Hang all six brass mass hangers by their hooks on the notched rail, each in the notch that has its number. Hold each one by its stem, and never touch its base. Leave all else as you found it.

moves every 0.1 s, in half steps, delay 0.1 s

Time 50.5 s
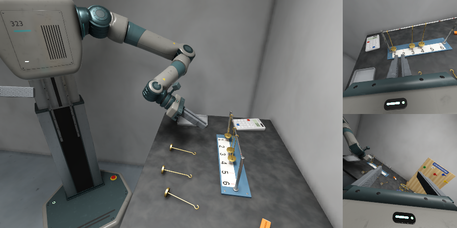C529 R418539347599507509511460409128e321606374 L536612429580559489484503401009e516554512

L443506468508504548500
L447506469508504548500
L451510467510504548500
L454512468510502548500
L458514469508502548500
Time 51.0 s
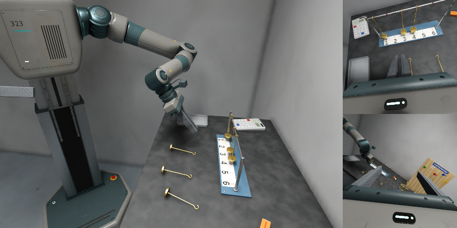C529 R418539347599507509511460409128e321606374 L526614422556583492481504402009e518551507

L464516473508502548500
L467520476508504548500
L472524476508504548500
L475528479508504548500
L478534483507502547500
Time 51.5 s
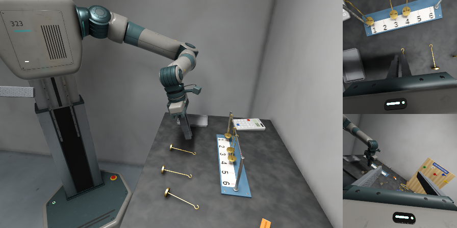C529 R418539347599507509511460409128e321606374 L519619416524597497478502403009e519550502

L484538487509502546500
L488538492508502544500
L492526495506502532500
hold
L496502500
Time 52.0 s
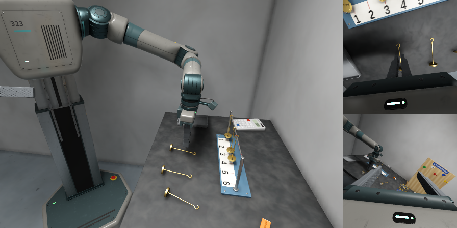C529 R418539347599507509511460409128e321606374 L517626414495600502476501403009e519553498

hold
L496498501
hold
L494512502
L491534505498498501500
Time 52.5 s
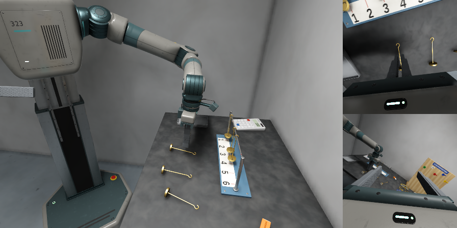C529 R418539347599507509511460409128e321606374 L516626414493600502476501403009e519553498

L490548508
L492548507
L497534510
L500520517
L504508526
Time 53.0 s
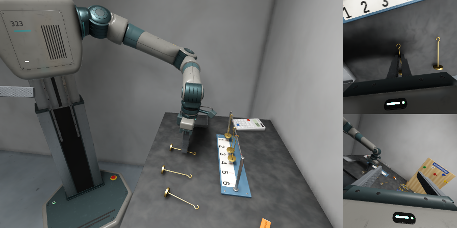C529 R418539347599507509511460409128e321606374 L516635415493600502476500403009e517556499

L506500532
L504498528
L503498520
hold
hold
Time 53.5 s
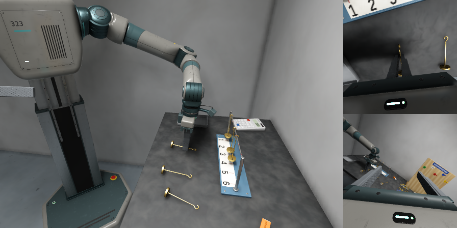C529 R418539347599507509511460409128e321606374 L517636421493600501476500403009e517555503

hold
hold
hold
L496496501500500500490
hold
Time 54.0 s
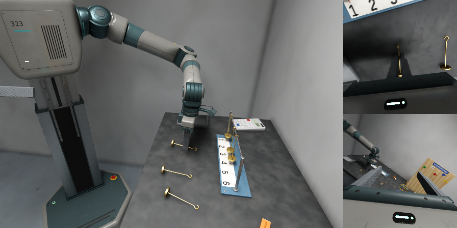C529 R418539347599507509511460409128e321606374 L517636421493600501476500403009e517555504

hold
hold
L498492501499498496500
L500468496496498484500
L503442492495498470500
L506424483493498460500
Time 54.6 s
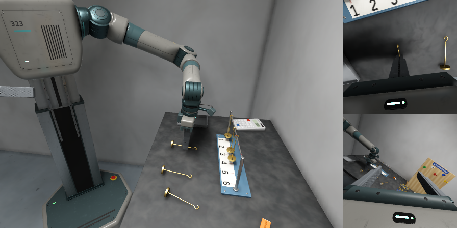C529 R418539347599507509511460409128e321606374 L517635421495600501477500403002e517554504

L510422475491498454500
L514428465491498454500
L518436457490498452500
L522442451490498452500
L524448446490498452500
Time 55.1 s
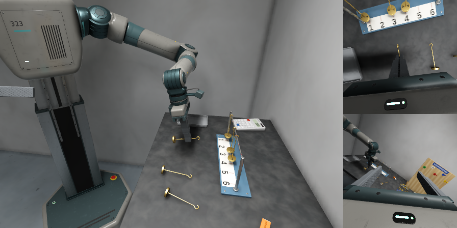C529 R418539347599507509511460409128e321606374 L520620415526597495478501402002e519552502

L526454439490498452500
L528460434490498452500
L531466430490498452500
L535470429490498452500
L536474426490500450500
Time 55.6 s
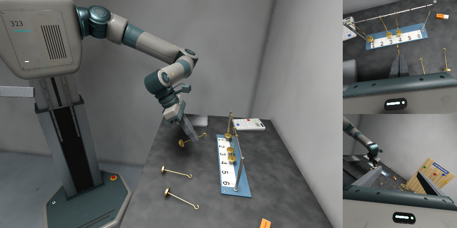C529 R418539347599507509511460409128e321606374 L526612403556582490480502402002e517556489

L537480428490500450500
L539484428490500450500
L542488431490498452500
L543492432490498452500
L546496435490498452500
